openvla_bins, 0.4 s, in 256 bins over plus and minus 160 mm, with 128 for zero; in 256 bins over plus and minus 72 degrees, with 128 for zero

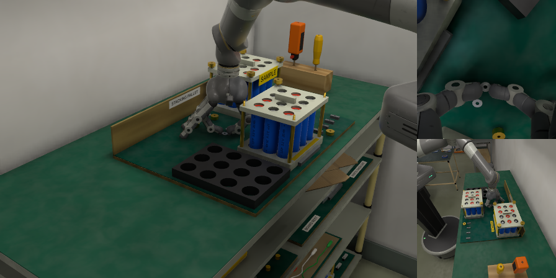R 45 -18 1371, -4 89 46, -100 -4 0, 8, tips 0 -18 158, 30 114 166, 0 13 160, -30 113 167. Base. Camera 623, 2 -89 -45

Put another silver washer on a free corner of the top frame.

128 111 120 128 128 128 0 128 128 128 128 122 131 128 128 128 128 128 128 128 128 128
